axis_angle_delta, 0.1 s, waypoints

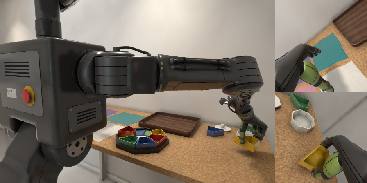R 602 -543 62, 0 0 -100, 72 -69 0, 68, tips 15 6 124, 24 89 125, 6 89 125, -10 41 57, -22 41 52. L 546 195 211, 0 0 -100, -100 0 0, 96, tips 15 12 123, 21 -106 124, 4 -106 125, -13 -107 122, -28 -104 102. Base. Camera -263 -453 386, 86 49 -14, 50 -87 1

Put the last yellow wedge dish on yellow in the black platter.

right position: -0.4 1.1 2.7; rotation: -0.53 -0.69 0.49 0.4; gripper: 5.4; thumb: 0.1 1.7 -0.1; index: -0.1 -0.8 0.0; middle: 0.0 -1.0 -0.1; ring: 0.0 0.1 -0.1; little: 0.0 0.0 0.0
left position: 0.0 0.0 0.0; rotation: -0.63 -0.76 0.13 0.1
base: 0.0 0.0 0.0
